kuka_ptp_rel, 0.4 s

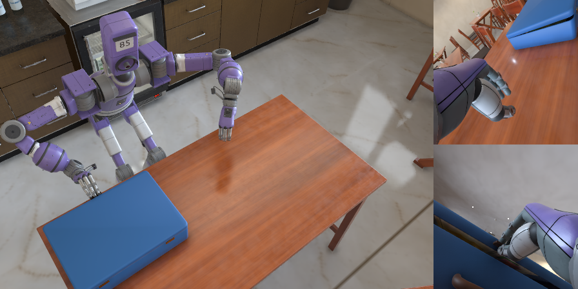R joints 120 93 -133 127 -82 -75 144, 478 -348 118, 97 1 -24, 24 0 97, 2, tips 15 37 124, 21 53 126, 4 54 125, -13 54 122. L joints 126 66 -74 101 101 -64 -11, 565 234 173, 6 -6 -100, -70 71 -9, 22, tips 15 -28 124, 21 -65 125, 4 -66 125, -13 -66 121. Torso joints 265. Base. Camera 1440 -523 1486, -50 41 -77, 61 80 3

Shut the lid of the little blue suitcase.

R: PTP_REL {A1 -1.58, A2 -2.81, A3 -1.27, A4 -2.45, A5 -1.06, A6 -4.11, A7 1.07}
R: GRIP(0.3)
R: SET_ring({ring_x 1.0, ring_y -1.7, ring_z -0.9})
L: GRIP(22.8)
